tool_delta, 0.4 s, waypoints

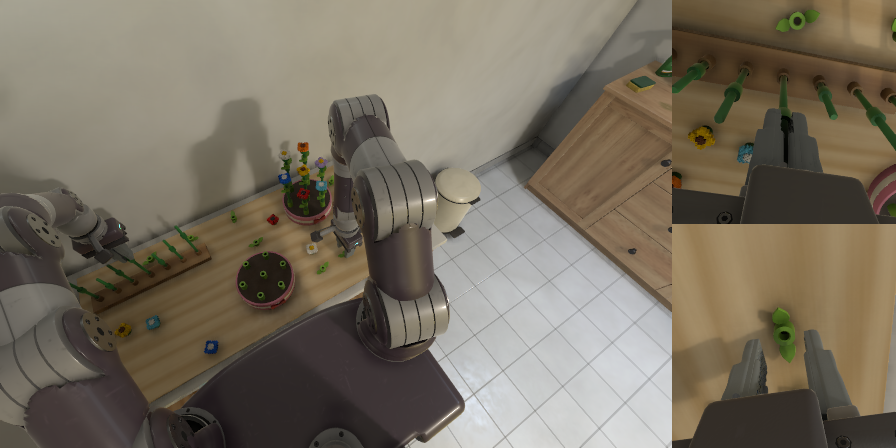R 30 827 420, 0 100 0, 53 0 -85, 32. L -554 717 343, 0 100 1, 86 -1 51, 7. Base. Camera 881, 0 85 52, 100 0 0

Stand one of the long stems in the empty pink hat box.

R500500500 L500500490500500500493 B500500500
